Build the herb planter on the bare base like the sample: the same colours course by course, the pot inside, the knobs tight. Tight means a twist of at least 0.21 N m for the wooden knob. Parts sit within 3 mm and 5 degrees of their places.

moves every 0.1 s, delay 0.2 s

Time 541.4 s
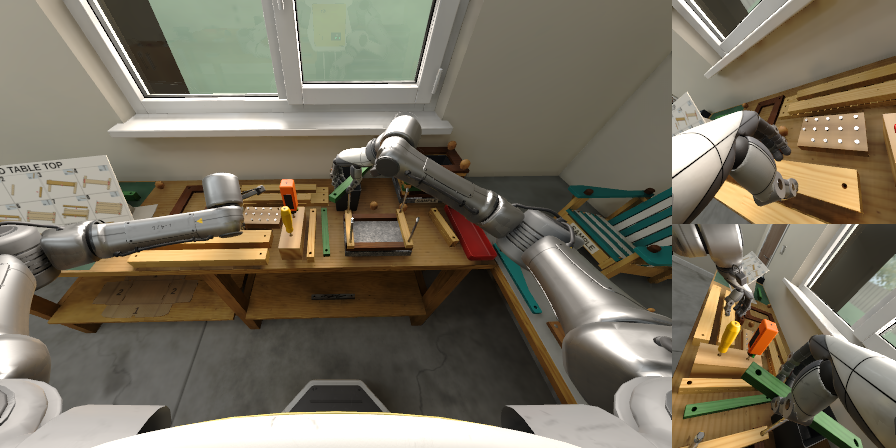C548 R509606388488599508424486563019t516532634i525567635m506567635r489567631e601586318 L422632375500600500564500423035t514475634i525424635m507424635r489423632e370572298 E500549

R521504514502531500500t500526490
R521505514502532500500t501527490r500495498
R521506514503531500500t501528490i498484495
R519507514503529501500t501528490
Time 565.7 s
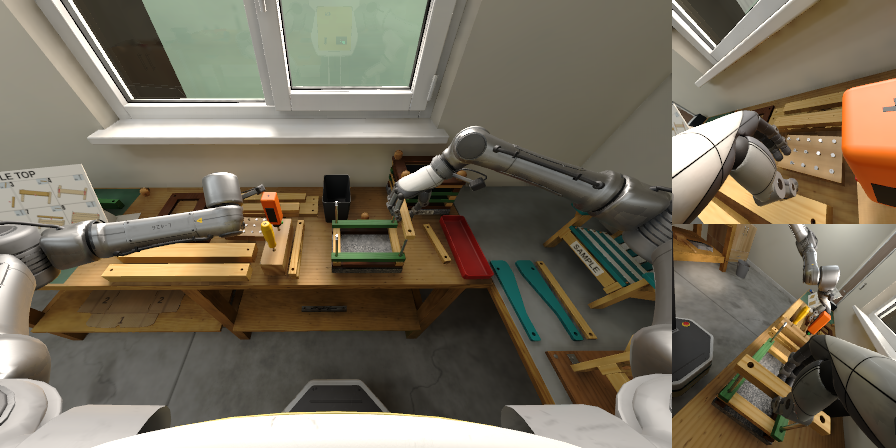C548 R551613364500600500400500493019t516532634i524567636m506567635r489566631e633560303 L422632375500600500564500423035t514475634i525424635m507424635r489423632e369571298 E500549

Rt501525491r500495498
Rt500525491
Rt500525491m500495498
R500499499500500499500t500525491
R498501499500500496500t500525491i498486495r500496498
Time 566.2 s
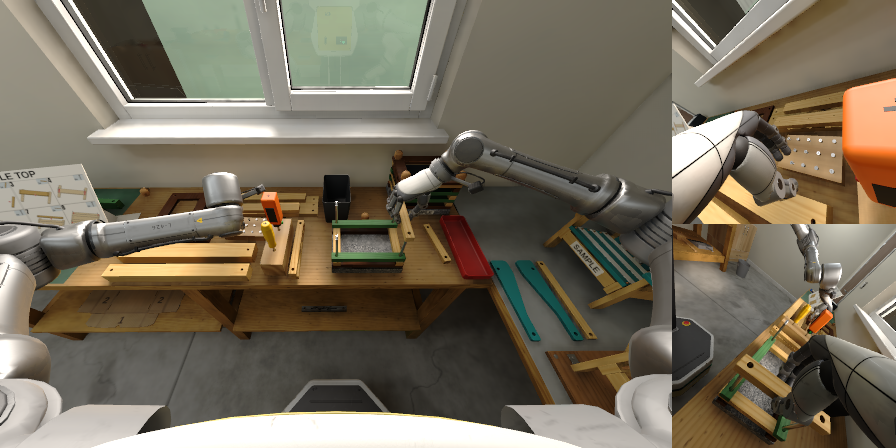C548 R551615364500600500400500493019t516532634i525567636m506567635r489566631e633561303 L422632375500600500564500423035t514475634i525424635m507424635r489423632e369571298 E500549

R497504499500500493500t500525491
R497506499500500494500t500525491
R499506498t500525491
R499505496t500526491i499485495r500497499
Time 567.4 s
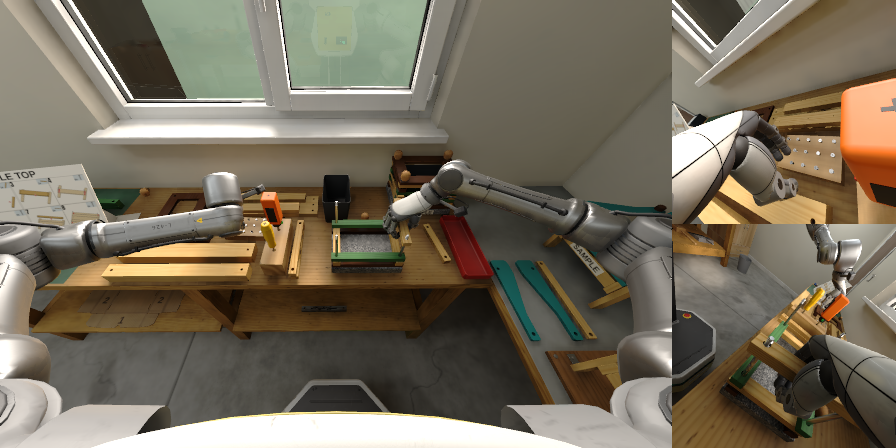C548 R551636363501600500400501494000t519549629i525558633m507560633r488563630e630571302 L422632375500600500564500423035t514475634i525424635m507424635r489423632e369571298 E500549

R501501499t497487503i500510501m500512502r500509501
Rt496478504i501515502m500515502r500511501
Rt496479504i501515502m500513502r500510500
hold
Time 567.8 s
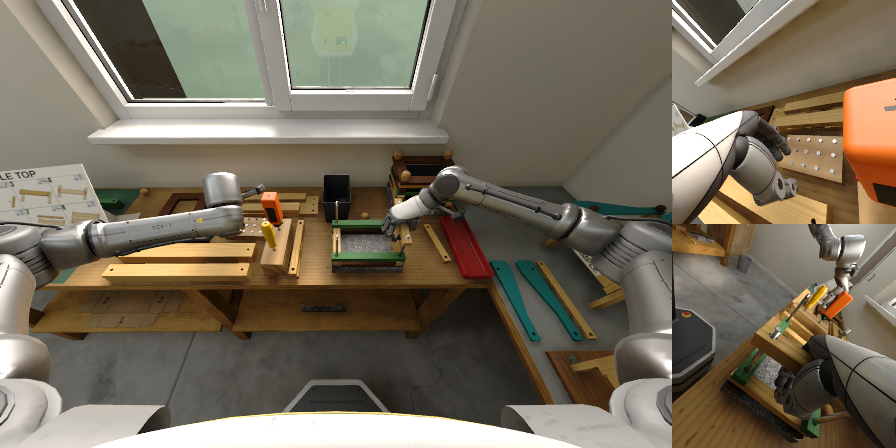C548 R551638364500600500400500494008t517542632i524564634m507567634r488570631e630573302 L422632375500600500564500423035t514475634i525424635m507424635r489423632e369571298 E500549

Rt499495500
hold
Ri500501500
hold
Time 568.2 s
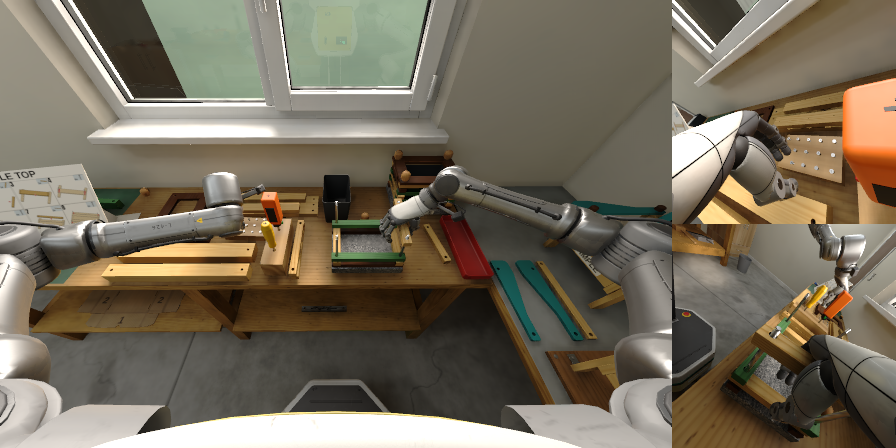C548 R551638364500600500400500494035t514525634i525576635m507576635r488577631e630574301 L422632375500600500564500423035t514475634i525424635m507424635r489423632e369571298 E500549

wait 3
R500497499
R500490499e501492502
R500481499
R500475498
R499473498
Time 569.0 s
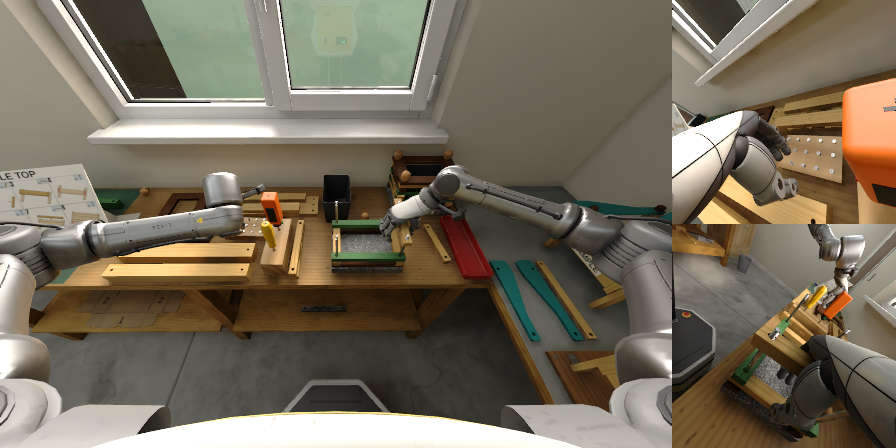C548 R551637363500600500400500494036t514525634i525577635m507576635r488577631e630572302 L422632375500600500564500423035t514475634i525424635m507424635r489423632e369571298 E500549

R500472499
R500472500
R500473499
R500473499
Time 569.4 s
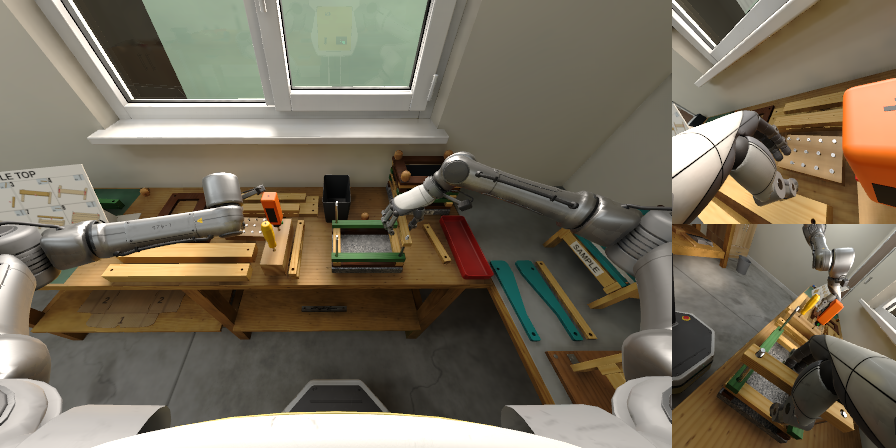C548 R551625363500600500400500494036t514525634i525577635m507576635r488577631e632566302 L422632375500600500564500423035t514475634i525424635m507424635r489423632e369571298 E500549

R500472500
R500476502t500501500i500498500m500498500r500499500
R501484509t501504500i500495500m500495500r500496500
R502493515m500495500
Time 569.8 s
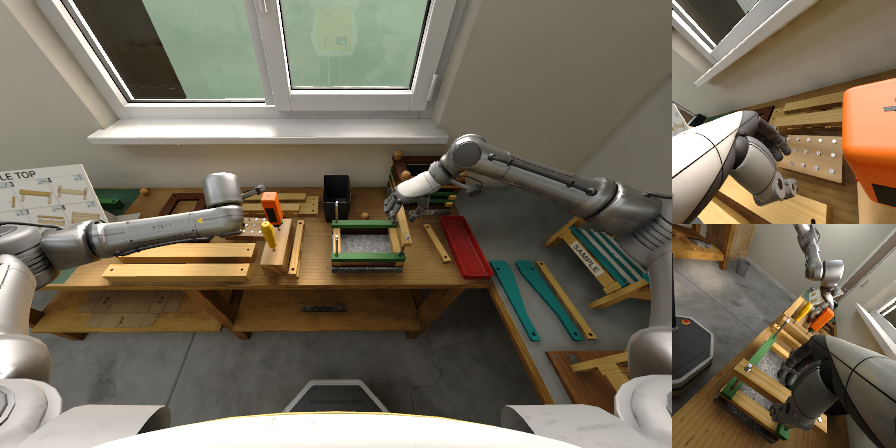C548 R551614364500600500400500494036t514525634i525577635m507576635r488577631e633561303 L422632375500600500564500423035t514475634i525424635m507424635r489423632e369571298 E500549

R501499511t501504500i500495500m500495500r500496500
R500500504t500503501i500495500m500495500r500496500
Rt500503501i500495500m500495500r500496500
Rt501504500i500495500m500495500r500496500
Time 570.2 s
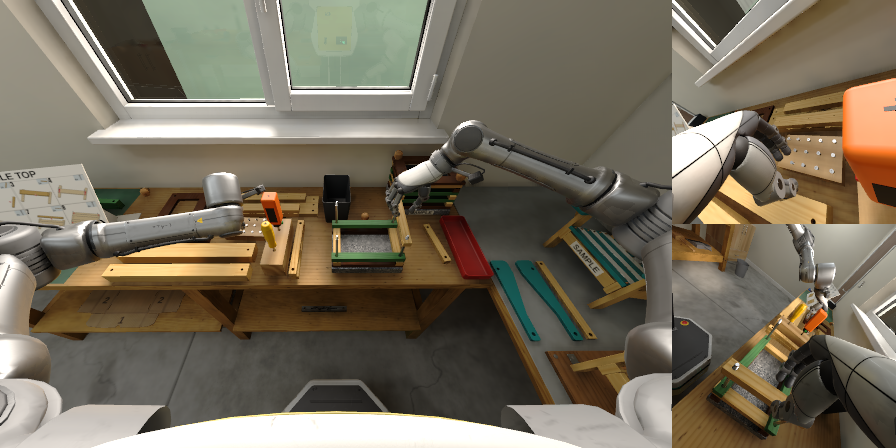C548 R551612368500600500400500494027t515529634i525571635m507571635r488573631e631560305 L422632375500600500564500423035t514475634i525424635m507424635r489423632e369572298 E500549

Rt501506500i500495500m500495500r500496500
Rt501506500i500495500m500494500r500496500
Rt501505500i500494500m500494500r500496500
R500500499t501505500i500494500m500494500r500496500
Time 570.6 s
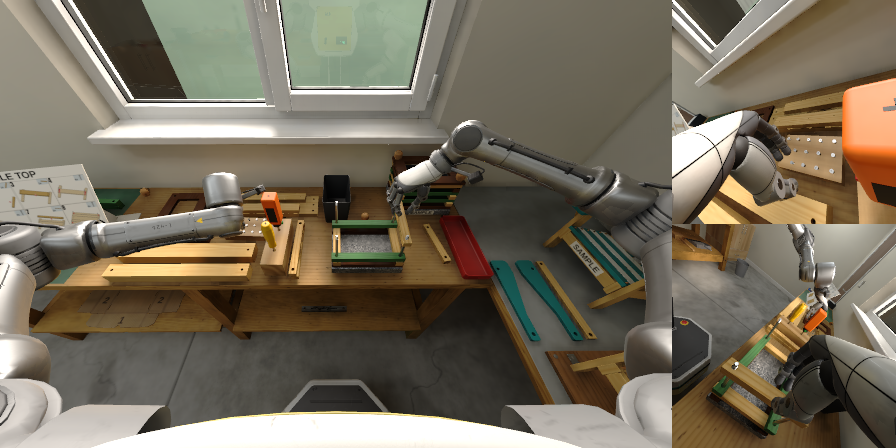C548 R551612368500600500400500494015t516533634i525565636m507565636r488568631e631560305 L422632375500600500564500423035t514475634i525424635m507424635r489423632e369571298 E500549

R500504499t501505500i500494500m500494500r500496500
R500508499t501505500i500495500r500496500
R500511499t501505500r500496500
R500511499t500502499i499498499r500495500
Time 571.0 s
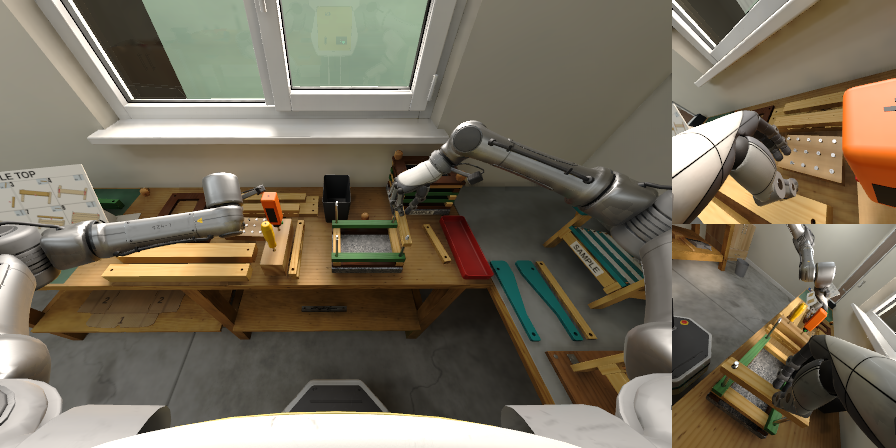C548 R551613368500600500400500494000t517541635i525557636m507556636r489562631e630561305 L422632375500600500564500423035t514475634i525424635m507424635r489423632e369571298 E500549

R500511499t500505498i499496498m500498499r500495500
R500510499t501509497i498494498m500497498
R500510499t501508498i499495499e498503501
R500510499t500503499i499497499m500500499
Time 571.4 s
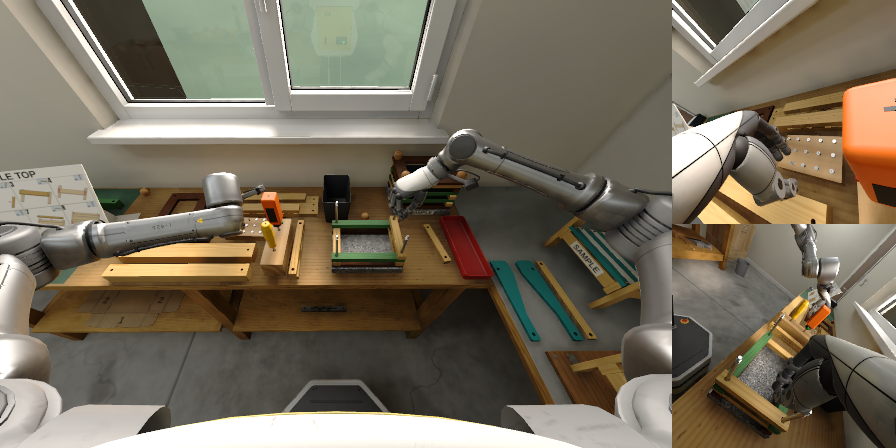C548 R551618368500600500400500493000t517544634i525555635m507554635r489556631e630564305 L422632375500600500564500423035t514475634i525424635m507424635r489423632e369571298 E500549

R501510499t500503499
R500511498t500503499
R500511499m500499500
R500511499i500501500
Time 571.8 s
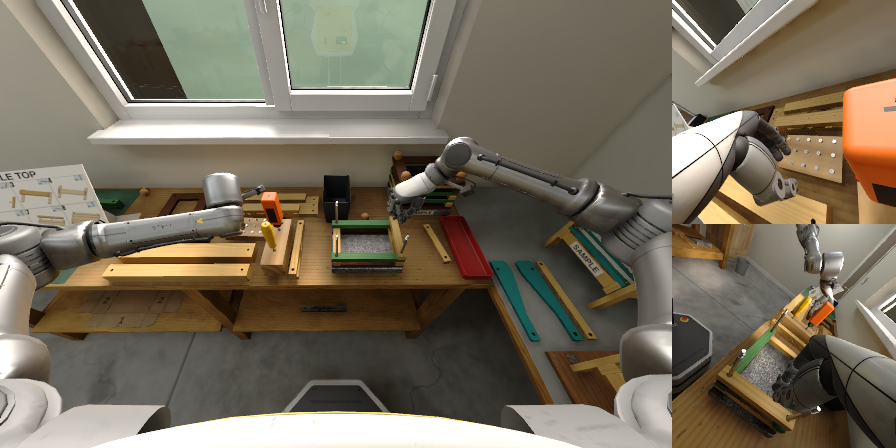C548 R551623368500600500400500494000t517542634i524552635m507554634r489555631e630566305 L422632375500600500564500423035t514475634i525424635m507424635r489423632e369572298 E500549

R500510499
R500510498t501504498i501501500
R500510499
R500510499
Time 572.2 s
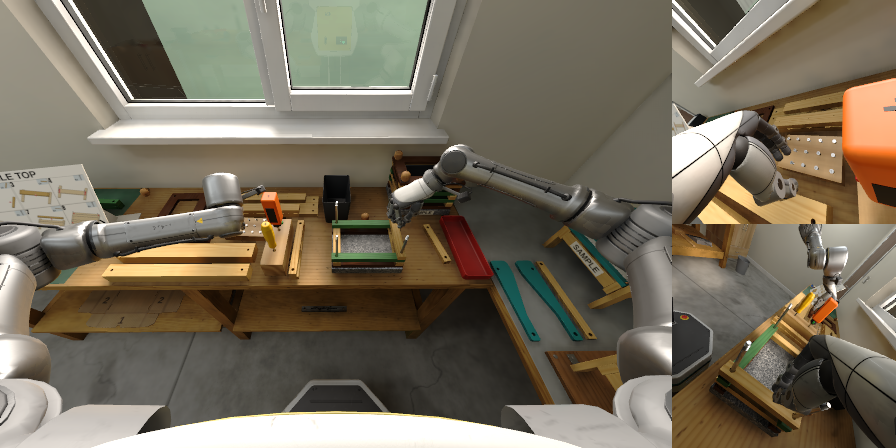C548 R551627368500600500400500494000t517542635i524552635m507553635r489555631e629568305 L422632375500600500564500423035t514475634i525424635m507424635r489423632e369572298 E500549

R500510499
R500510499
R500504499t501504499i500502500
R500497499i500502500
